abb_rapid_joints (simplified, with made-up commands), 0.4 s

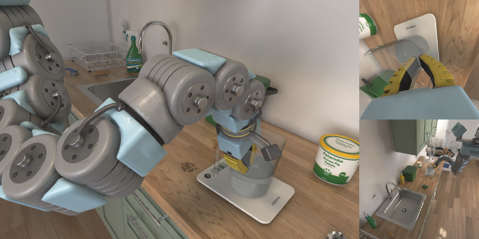R joints 43 7 30 32 85 -33 81, 511 -281 1030, 42 6 -90, -89 -13 -43, 2. Torso joints 528. Base. Camera 103 -539 1371, 56 69 -45, 79 -61 4
MoveAbsJ [42.8,7.4,30.2,32.0,85.0,-33.5,81.4], v10, fine, tool0;
g_MoveTo 2.2;
Set_torso [528.4];
Set_base [0.0,0.0,0.0];

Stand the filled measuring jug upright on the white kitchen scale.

MoveAbsJ [43.5,6.9,29.2,32.0,82.9,-33.3,80.2], v20, fine, tool0;
g_MoveTo 0.0;
Set_base [0.0,0.2,0.0];
